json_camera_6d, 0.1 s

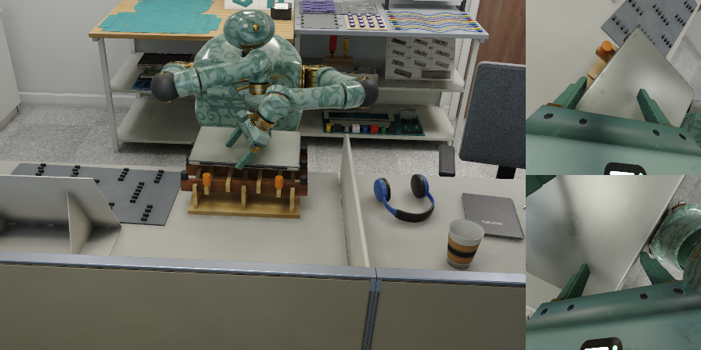R -9 -140 1802, 1 95 31, -50 -26 83, 88. L -82 -61 1670, -59 69 41, -34 -68 66, 89. Base. Camera 1007, 1 -85 -52
{"right": {"position": [-0.009, -0.140, 1.802], "rotation": [-0.867, 0.162, -0.471, -0.498, -0.261, 0.827], "gripper": 0.088}, "left": {"position": [-0.082, -0.061, 1.670], "rotation": [-0.732, -0.251, -0.633, -0.335, -0.677, 0.656], "gripper": 0.089}, "base": [0.000, 0.000, 0.000]}

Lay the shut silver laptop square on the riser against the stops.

{"right": {"position": [-0.009, -0.136, 1.795], "rotation": [-0.854, 0.152, -0.498, -0.520, -0.223, 0.824], "gripper": 0.085}, "left": {"position": [-0.083, -0.066, 1.679], "rotation": [-0.730, -0.230, -0.643, -0.343, -0.690, 0.637], "gripper": 0.085}, "base": [0.000, 0.000, 0.000]}
